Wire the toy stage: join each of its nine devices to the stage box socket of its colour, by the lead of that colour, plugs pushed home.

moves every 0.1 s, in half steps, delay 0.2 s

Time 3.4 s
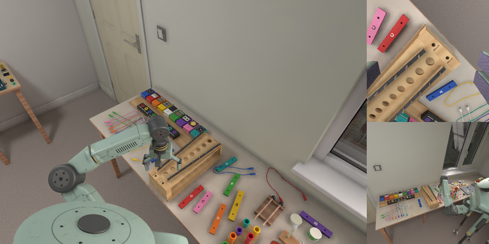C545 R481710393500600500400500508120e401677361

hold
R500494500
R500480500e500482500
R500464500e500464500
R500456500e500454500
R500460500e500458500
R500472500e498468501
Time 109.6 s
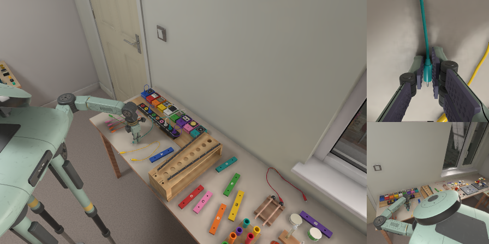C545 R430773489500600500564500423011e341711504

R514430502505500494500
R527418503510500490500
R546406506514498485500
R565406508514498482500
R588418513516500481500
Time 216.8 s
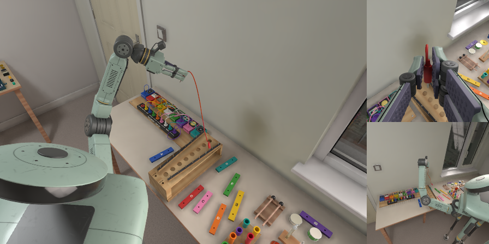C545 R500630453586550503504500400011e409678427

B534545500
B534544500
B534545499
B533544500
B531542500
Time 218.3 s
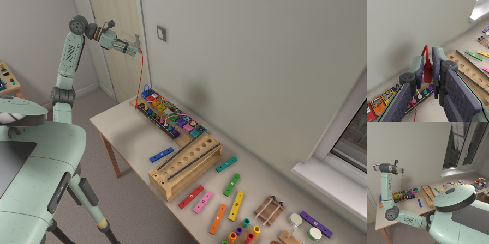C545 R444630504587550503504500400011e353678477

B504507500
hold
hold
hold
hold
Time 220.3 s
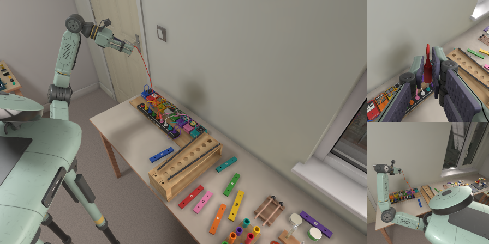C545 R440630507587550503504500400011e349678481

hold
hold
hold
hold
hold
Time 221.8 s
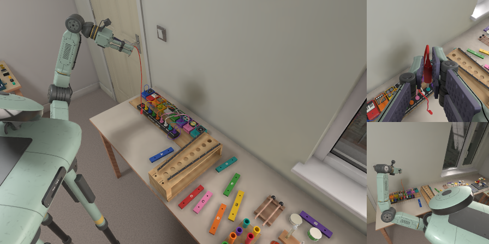C545 R440630507587550503504500400011e349678481

R497500500
R480500502
R455502505
R428504510
R409508511
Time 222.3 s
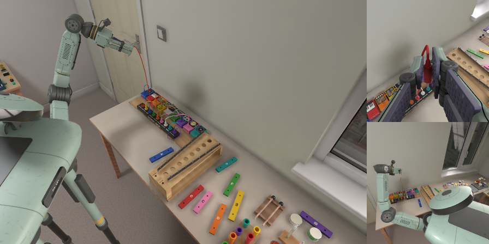C545 R439630507586550503504500400011e348678481

R391518512
R380530515
R382550513e439556490
R393572512
R421598510
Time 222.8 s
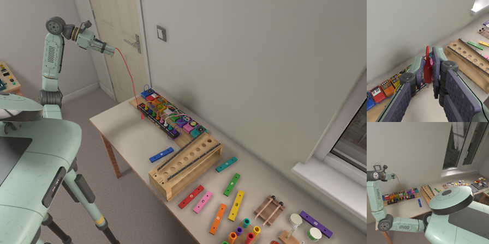C545 R414634510587550504504500400011e334684478

R451618508
R480630507
R499634508
R510628515500498503500e496606488
R519626523499496506500e506598488
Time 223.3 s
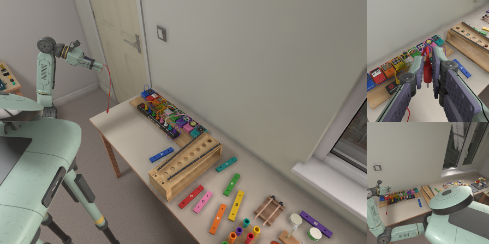C545 R396660513587549504504500400011e321710475

R531622537499490508500
R541614550498484511500
R550604563499480513500
R556592575499480513500
R565578584498482511500
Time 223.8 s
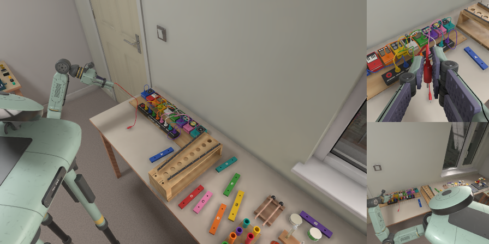C545 R403693521584554509511500401011e322733472

R570568590498484511500
R570556595499486508500
R574550600500488507500e564484535
R574550600500488507500
R572556594499488506500
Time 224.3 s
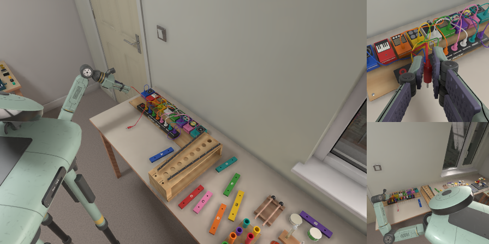C545 R419713542576562519524499403011e332735477

R561568582499488506500
R548582567501488504500
R529588543
R516584523501496502500
R505566511
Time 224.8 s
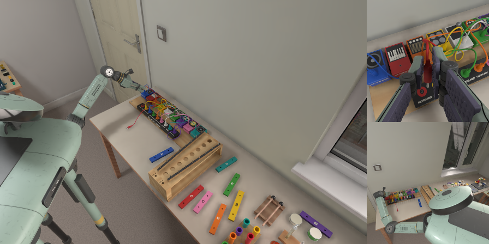C545 R436730564570567524533499406011e348732483

R502548503
R500526500
R500508500
hold
hold
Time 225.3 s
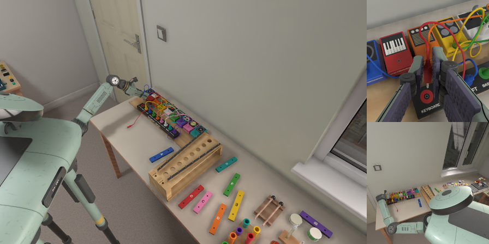C545 R438746567570567526535500406011e349739482

hold
hold
R498500501
hold
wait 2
R494510499
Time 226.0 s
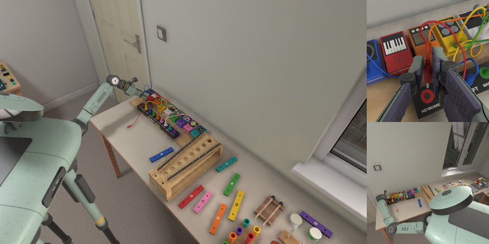C545 R438746567570567526535500406011e349739482

R492522499
R490534500
R494538499e499526488
R496534498e503526490
R499524498e503518493
R500514500e499508496
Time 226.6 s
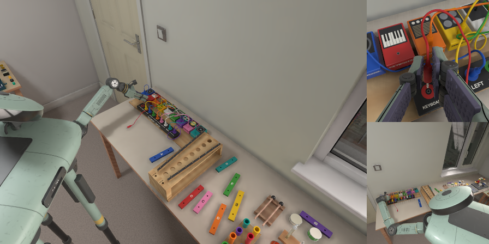C545 R436752567570567526535500406011e348743480

hold
R500500500
hold
R500500500
R500508500
R499516498
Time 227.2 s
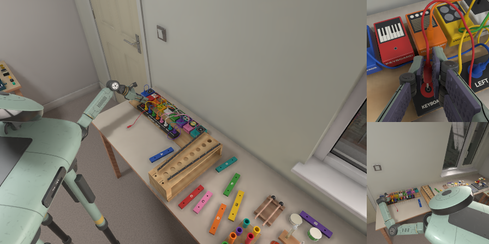C545 R436756567570567526535500406011e349745479

R497520500
R497518500
R496510498
R493508497
R486500498
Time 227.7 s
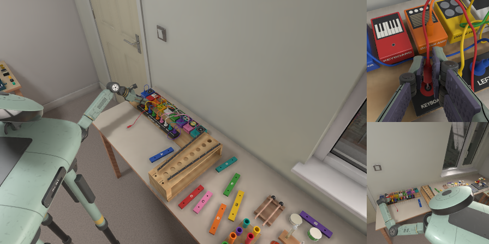C545 R436759567570567526535500406011e348747478

R478498494498500504500
R473498493496498508500
R475502493495498511500
R480506497495500511500
R485510496495500511500
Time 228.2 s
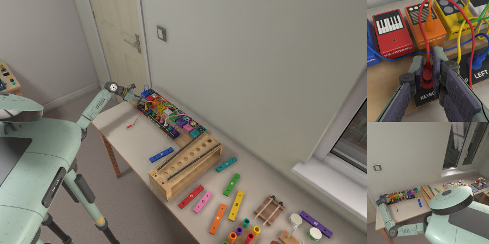C545 R433757565569568526535500406012e346747478

R492514499
R497518500
R498526501
R501532502
R501538502
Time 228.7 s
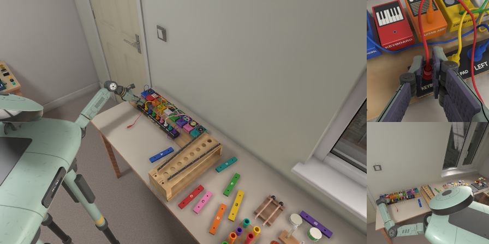C545 R431758565566571525535500406011e345745478

R501542502
R501542502
hold
hold
hold
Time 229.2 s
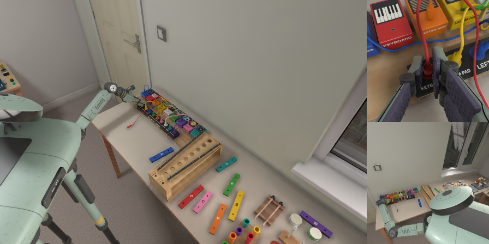C545 R431760565566570525535500406011e345747477

R500520500
R500512500
R500506500
R498502501497500502511
R498502501498500501500
R500500500
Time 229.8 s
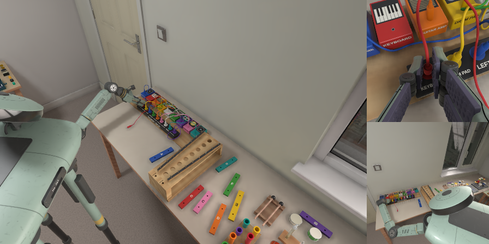C545 R431760565566571525535500406011e345747478

hold
hold
hold
R489482495
R480462490
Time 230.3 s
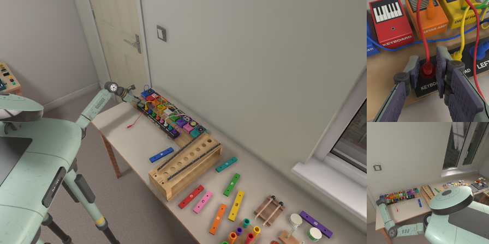C545 R431760565565572524535500406022e345746478

R472438481497498507500
R471426469494494516500
R470416448488490528500e484434519
R469416426484486539500e491422521
R470444403480484544500
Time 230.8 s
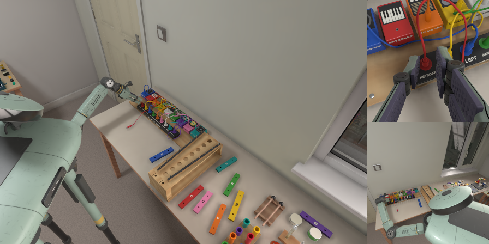C545 R426749561561575524537500407022e341740479

R471484391477482544500e481438508
R472532389474482543500e466430500
R472562399474484543500e463418497
R475578414474486539500e476418497
R479578434476486532500e490430500
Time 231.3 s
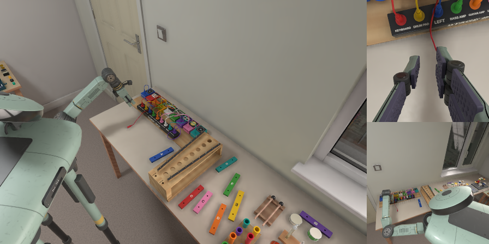C545 R418740537527595516550501414022e335723481

R486566453482490523500e500460503
R491548470488494514500
R496526483
hold
hold
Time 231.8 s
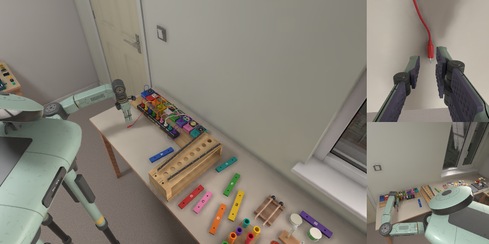C545 R413757521501600501559501419022e332710481

hold
R509514506498498501500
R514528510498496501500
R514540510500496500500
R509544509500496500500
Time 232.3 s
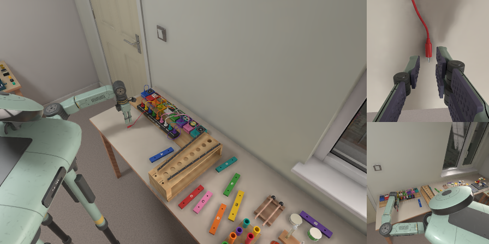C545 R413759521500600500560500420022e333711481

R506542505500496500500
R504538502
R501528502
R498520501
hold
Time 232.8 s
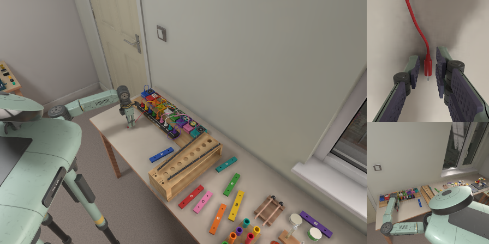C545 R416770522500600499562500422022e335715482

R500504500
hold
R500500500500500500484
hold
hold
hold
